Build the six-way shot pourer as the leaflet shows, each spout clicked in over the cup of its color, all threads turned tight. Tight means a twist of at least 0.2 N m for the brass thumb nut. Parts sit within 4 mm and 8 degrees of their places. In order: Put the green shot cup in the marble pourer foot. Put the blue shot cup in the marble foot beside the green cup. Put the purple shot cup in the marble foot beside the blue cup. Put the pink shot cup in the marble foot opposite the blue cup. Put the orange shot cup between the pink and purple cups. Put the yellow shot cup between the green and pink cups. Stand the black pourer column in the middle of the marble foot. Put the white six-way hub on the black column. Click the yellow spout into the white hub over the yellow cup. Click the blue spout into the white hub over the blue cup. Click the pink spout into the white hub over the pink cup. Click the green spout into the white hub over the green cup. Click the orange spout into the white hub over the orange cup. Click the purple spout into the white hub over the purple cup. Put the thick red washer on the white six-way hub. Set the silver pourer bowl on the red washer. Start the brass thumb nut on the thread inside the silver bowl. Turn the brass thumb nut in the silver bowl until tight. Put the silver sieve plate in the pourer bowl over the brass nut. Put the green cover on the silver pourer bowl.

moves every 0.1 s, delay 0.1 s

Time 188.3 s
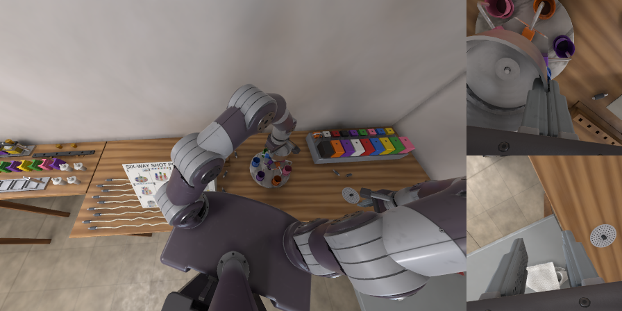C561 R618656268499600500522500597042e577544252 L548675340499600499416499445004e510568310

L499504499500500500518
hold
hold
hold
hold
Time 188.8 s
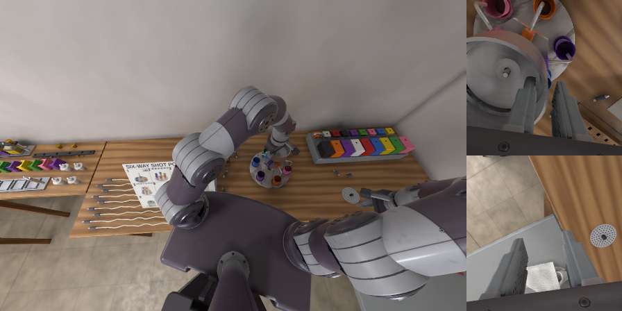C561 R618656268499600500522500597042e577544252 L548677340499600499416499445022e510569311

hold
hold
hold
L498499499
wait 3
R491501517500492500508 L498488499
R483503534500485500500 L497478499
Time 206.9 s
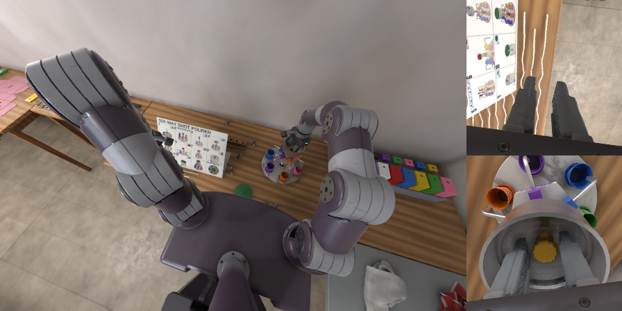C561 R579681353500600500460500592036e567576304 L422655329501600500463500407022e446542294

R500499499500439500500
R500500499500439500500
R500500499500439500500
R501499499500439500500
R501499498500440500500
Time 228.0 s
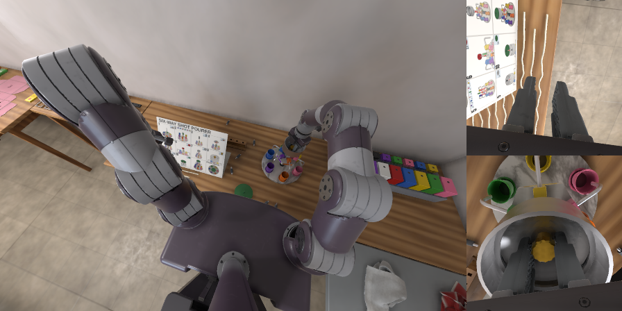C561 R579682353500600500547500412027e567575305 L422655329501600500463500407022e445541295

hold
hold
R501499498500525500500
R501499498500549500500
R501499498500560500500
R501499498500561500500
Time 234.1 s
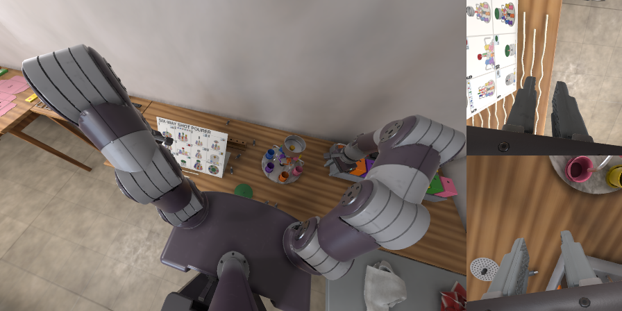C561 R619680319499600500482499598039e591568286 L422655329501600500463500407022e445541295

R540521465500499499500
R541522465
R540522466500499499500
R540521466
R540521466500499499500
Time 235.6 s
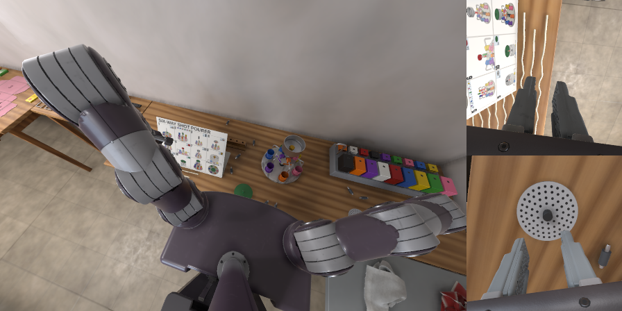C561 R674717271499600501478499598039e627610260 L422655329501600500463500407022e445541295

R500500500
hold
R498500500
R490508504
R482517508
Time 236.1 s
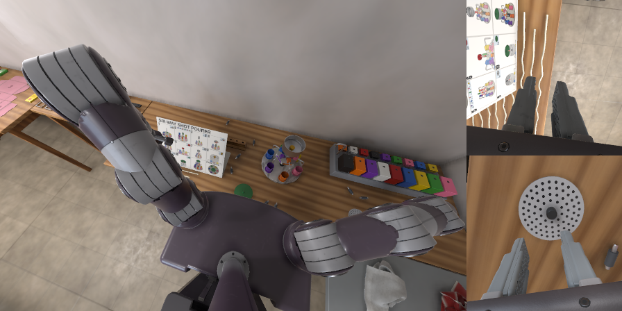C561 R676719271500600500478500598039e627612260 L422655329501600500463500407022e445541295

R484525507
R493527503
R498524500
R500518499
R500509499
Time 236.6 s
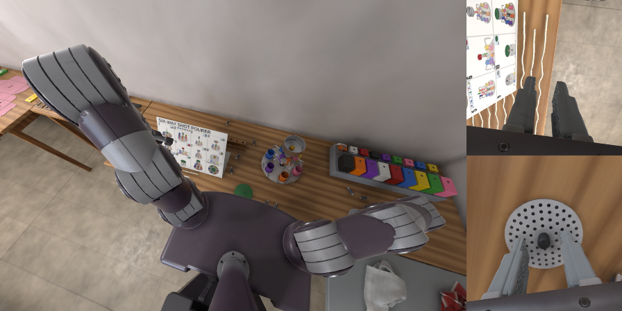C561 R670731273500600500478500598039e626621262 L422655329501600500463500407022e445541295

hold
hold
R499499500500499500461
R499499500
R499499500500500500500
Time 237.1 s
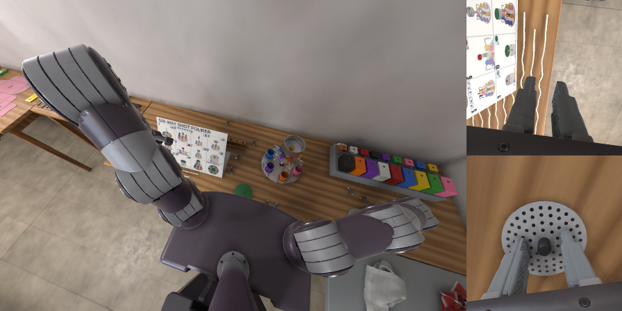C561 R671733273500600500478500598028e626624262 L422655329501600500463500407022e445541295

hold
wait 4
R499498500
hold
hold
hold
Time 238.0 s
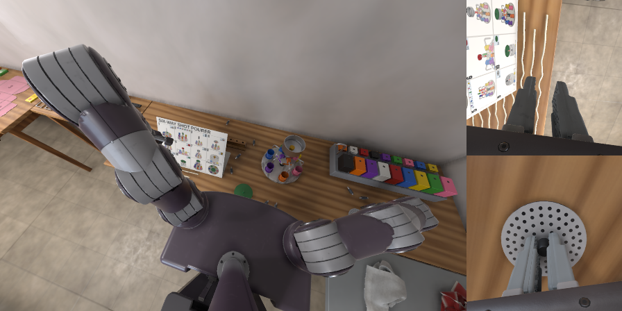C561 R670733273500600500478500598014e626623262 L422655329501600500463500407022e445541295

R493483504
R486468509
R478460516
R470461522
R465463526
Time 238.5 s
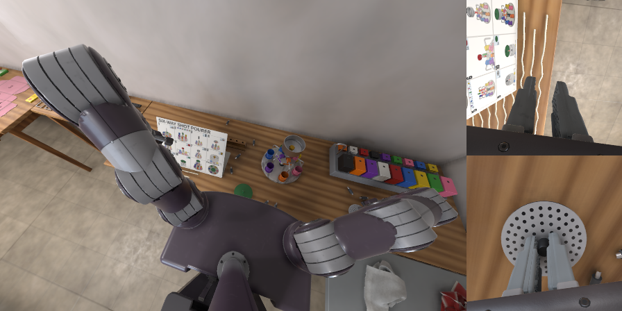C561 R664721278501600500478500598014e624610265 L422655329501600500463500407022e445541295

R463466527
R462468528
R462470529
R461471529
R461471529
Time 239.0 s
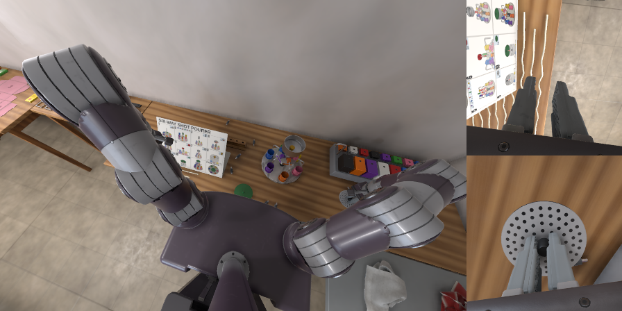C561 R646704293501600500478500597014e614589274 L422655329501600500463500407022e445541295

R462471529
R461471528
R461471528
R461471529500500501500
R461471529
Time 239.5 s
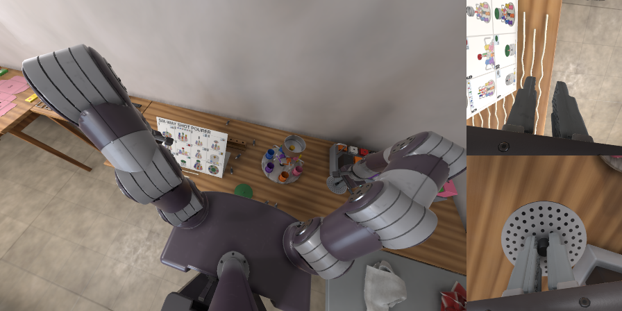C561 R627690308501600500478500597014e599575282 L422655329501600500463500407022e445541295

R461471529
R462471529
R461471528
R461471528
R462471528
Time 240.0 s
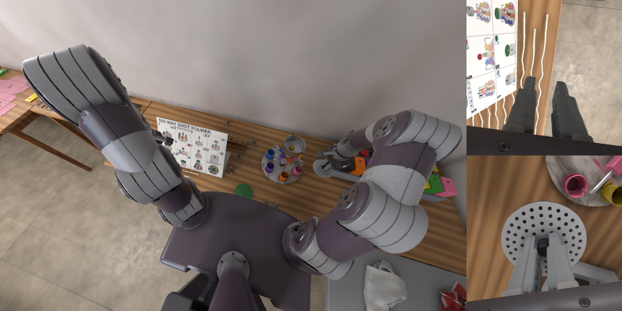C561 R607675324501600500478501598014e584564287 L422655329501600500463500407022e445541295

R463471528
R465473526
R470477522
R476481518
R486488510
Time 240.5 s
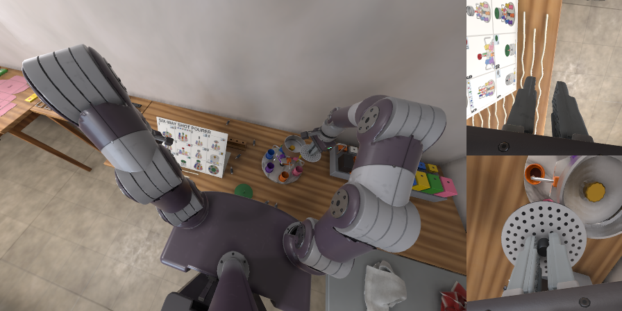C561 R591662337501600499478501597014e572558289 L422655329501600500463500407022e446541295

hold
R500499499
hold
hold
hold
hold
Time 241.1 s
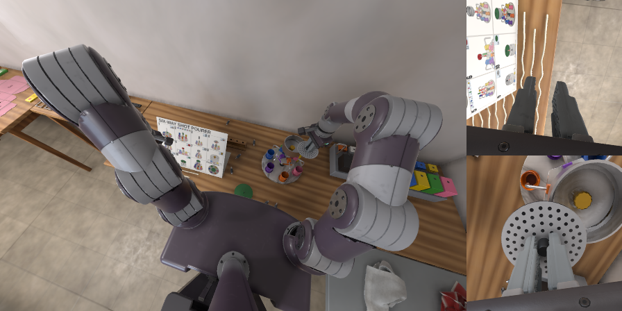C561 R588660339500600500478500598014e570557290 L422655329501600500463500407022e445541295

R501500498
hold
hold
hold
R492500509
R485502521
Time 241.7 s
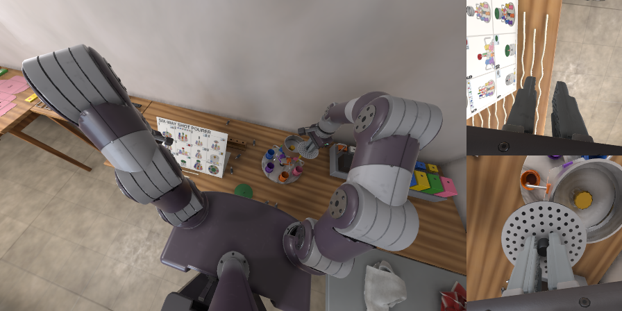C561 R588661339500600500478500598014e570558290 L422655329501600500463500407022e445541295

R481504527
R482506526
R486508521
R490510514
R495512506
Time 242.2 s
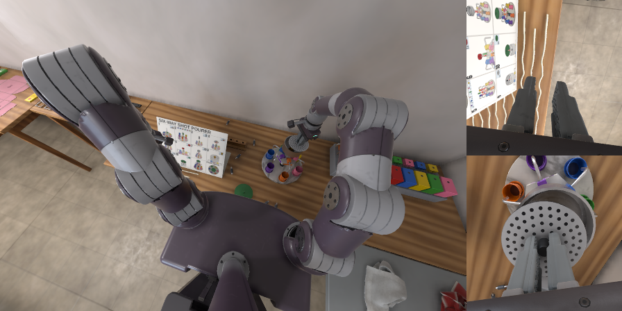C561 R581663351500600499478501598014e567564298 L422655329501600500463500407022e446541295

R499512501
R501511499
R501510499
R500506499
hold
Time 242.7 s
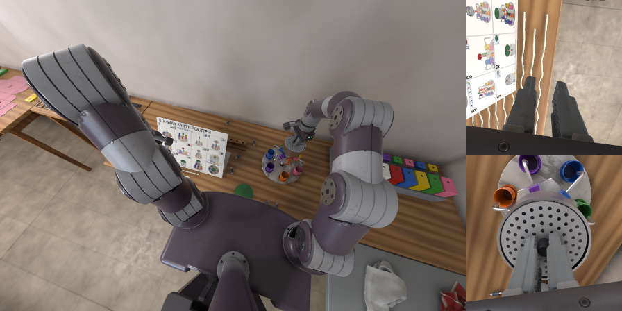C561 R579670354500600500478500598014e567568301 L422655329501600500463500407022e445541295

hold
hold
R501505499
R501512499
R501514499
R501512499500500500515
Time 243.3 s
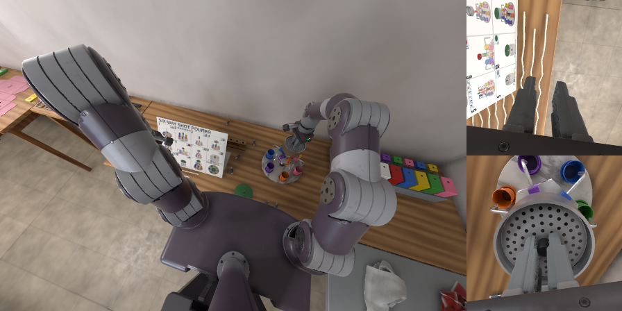C561 R579673354500600500478500598014e567570303 L422655329501600500463500407022e445541295

hold
hold
R500500498
hold
hold
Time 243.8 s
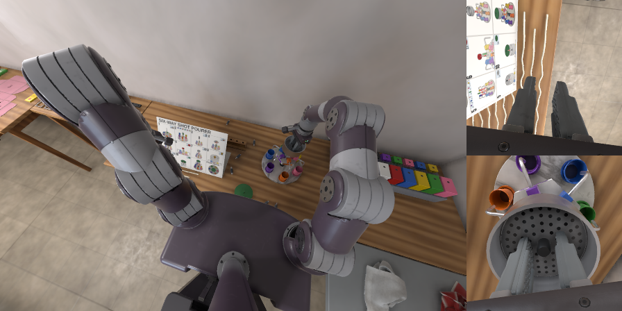C561 R579676354500600500478500598029e567572304 L422655329501600500463500407022e445541295

R500488498
R499476497
R491469492
R480472484500500500510
R467485476
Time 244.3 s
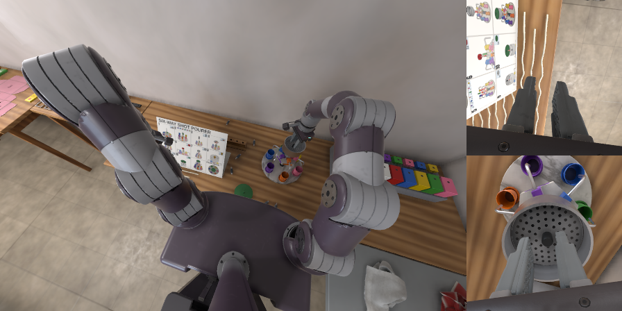C561 R576667351500600500478500598029e566566300 L422655329501600500463500407022e445541295

R458501470
R454511466
R455516466
R456520468
R457525469
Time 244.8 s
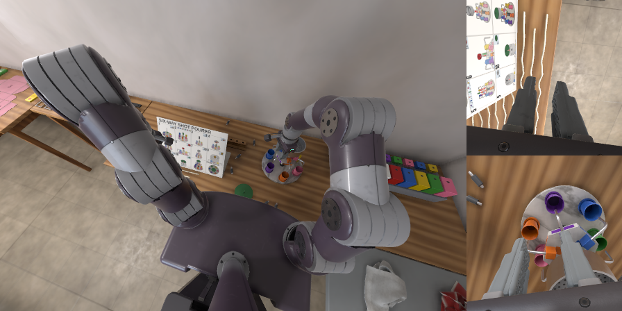C561 R555670337501600500478500598039e555559292 L422655329501600500463500407022e446541295

R460529470
R462533471
R463536472
R465538474
R466540475
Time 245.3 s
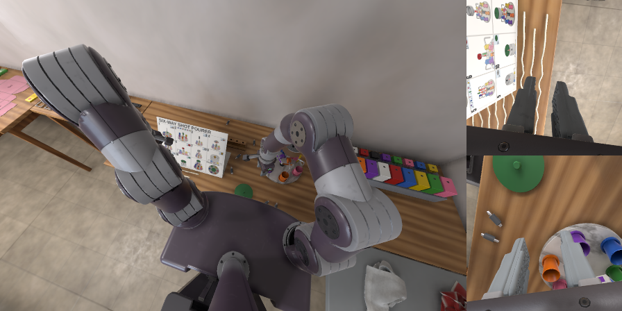C561 R534686323501600500478501597039e542565293 L423655329501600500463500407022e446541295

R467542475
R470542477
R472542479
R479539484
R486532489
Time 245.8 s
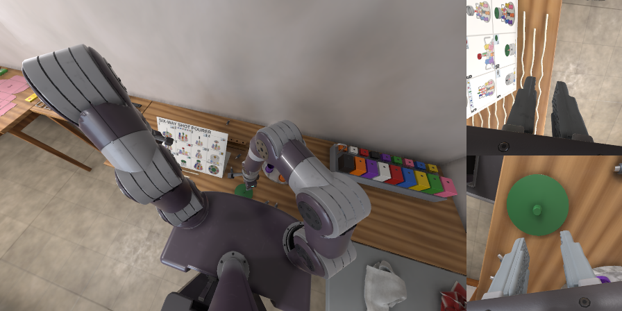C561 R518708311501600499478501597039e527581297 L423655329501600500463500407022e446541295

R493519493
R498507497
hold
hold
R501512499
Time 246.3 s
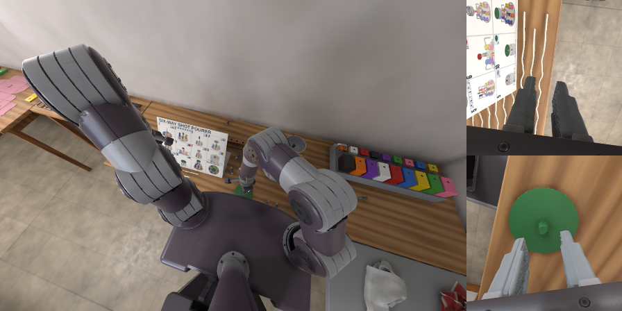C561 R516715309500600500478501597039e522589298 L423655329501600500463500407022e446541295

R501524498e500525500 Le500499500
R502528498e501528498 Le500499500
R501524498e500525499 Le500499500
R501519499e500519501 Le500499500
R501515499e500515500 Le499499501
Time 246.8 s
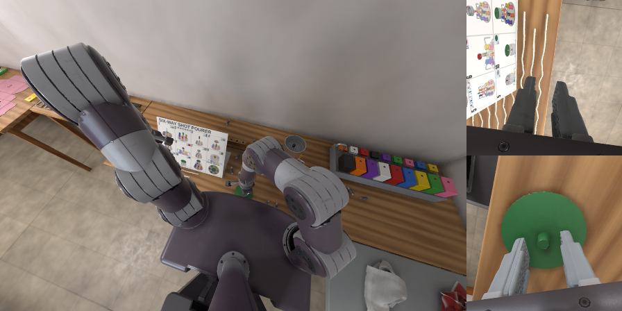C561 R516726309501600499478501597039e522599298 L423654329501600500463500407022e446540295

R501508499
hold
hold
R501499499500501500462
hold
hold
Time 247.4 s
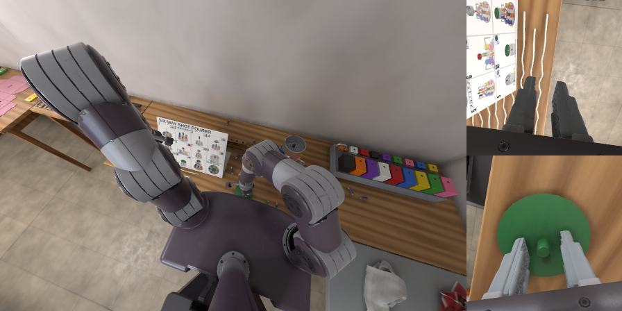C561 R516729309500600500478500598037e522603298 L423655329501600500463500407022e446540295

R500500499
hold
hold
R504483500
R508466502
R516456507
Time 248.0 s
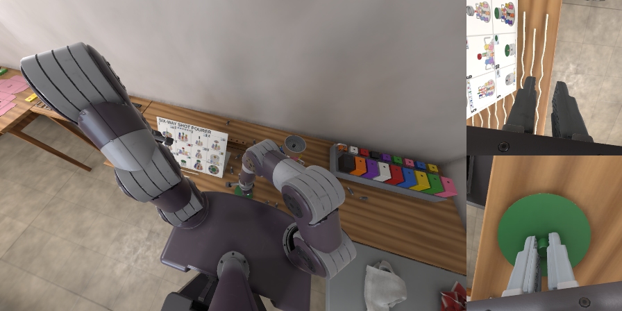C561 R517727309500600500479500598014e523601298 L423655329501600500463500407022e446540295

R524455510500500500500
R530456513
R533459514
R535459515
R536460515
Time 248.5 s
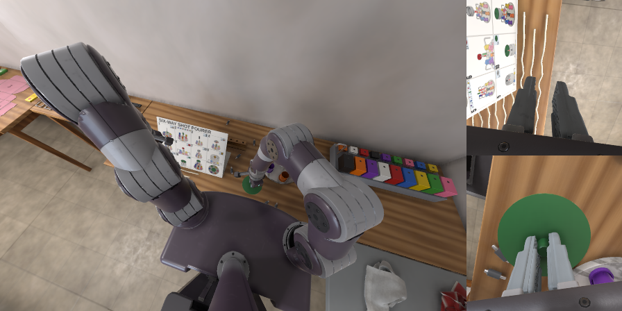C561 R528705315500600500478500598014e535580296 L423655329501600500463500407022e445540295

R535460515
R535460515
R536459515
R536460515
R535460515
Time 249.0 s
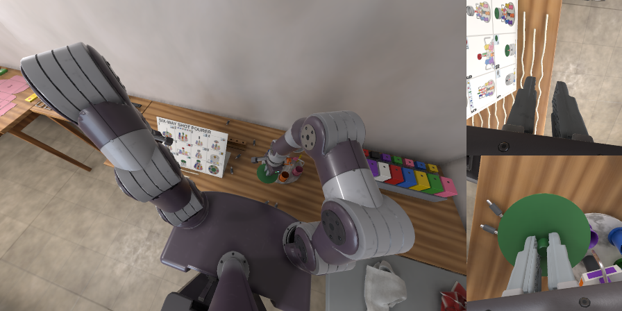C561 R546684323499600500479500598014e549565290 L422655329501600500463500407022e445541295

R535460515
R535460515
R535460514
R534461514
R533465514
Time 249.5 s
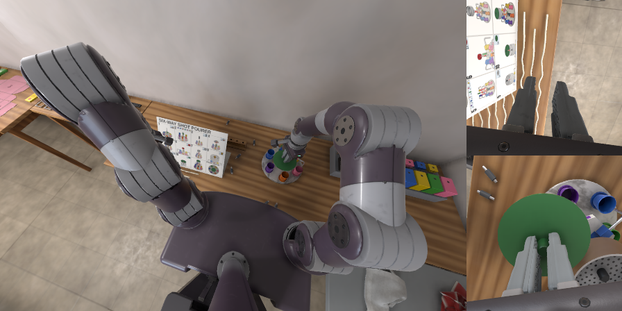C561 R564664331500600500479500598014e558555284 L422655329501600500463500407022e445540295

R528480512
R522495509
R513502505
hold
hold
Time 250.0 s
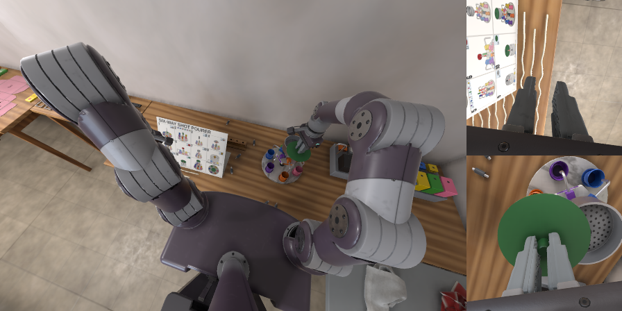C561 R576656336500600499479501598014e563554284 L422655329501600500463500407022e445540295

hold
hold
hold
R503500513
R505502526
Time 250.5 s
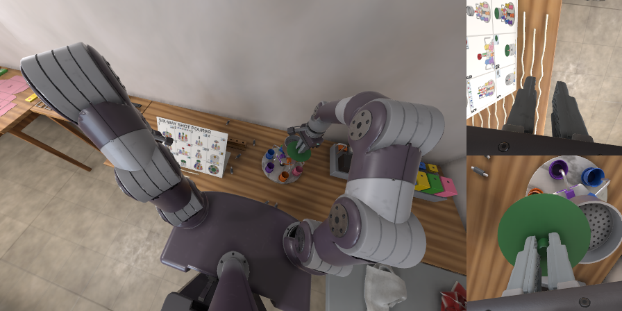C561 R576656336500600500479500598014e563554285 L422655329501600500463500407022e445541295

R505505533
R505507532
R504509525
R503512516
R502513508
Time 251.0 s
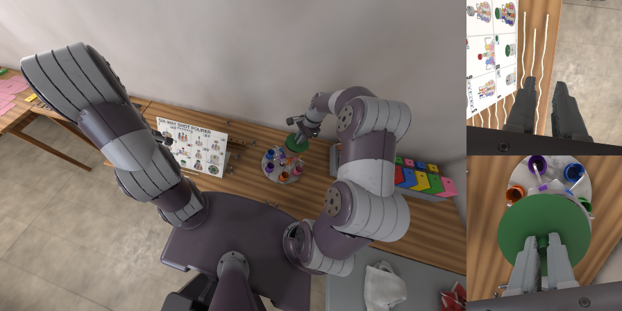C561 R579659351500600499479501598014e565562295 L422655329501600500463500407022e445540295

R501513502
R501511499
R501509499501500500514
R501505499
hold
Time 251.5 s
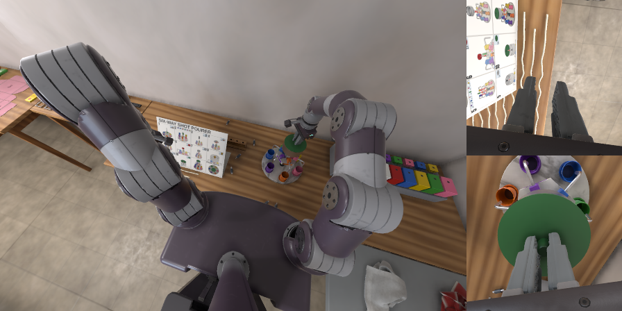C561 R579666354500600500479500598014e566567299 L422655329501600500463500407022e445540295

R500499498
hold
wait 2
R501487499
R501475497
R506470487
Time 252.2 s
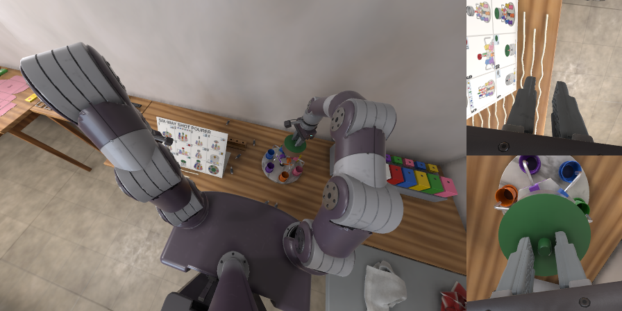C561 R579665354500600500479500598028e566566299 L422655329501600500463500407022e445540295

R512473474
R519478461
R524484452
R525487448
R524488450
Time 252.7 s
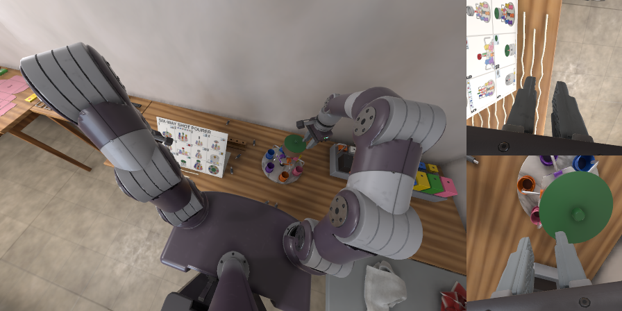C561 R586652339500600501479499598028e568554285 L422655329501600500463500407022e445540295

R520490457
R516492464
R510496479
R505498492
hold
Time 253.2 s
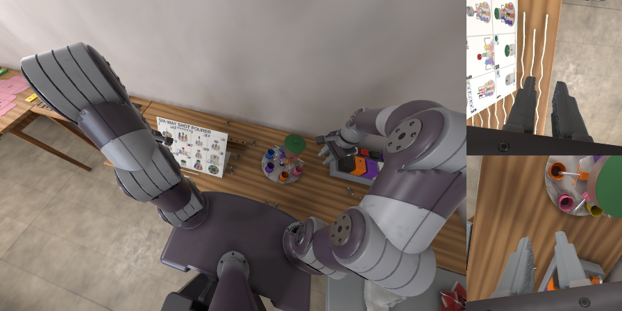C561 R595648320500600501479499598028e568548272 L422655329501600500463500407022e445541296

hold
R500500499
hold
hold
hold
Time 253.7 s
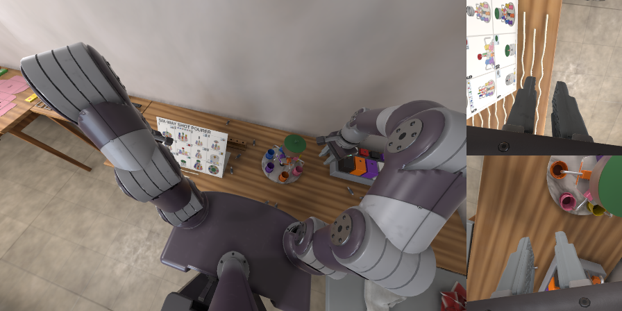C561 R595648320500600500479500598028e569548271 L422655329501600500463500407022e445541295

hold
hold
hold
hold
hold
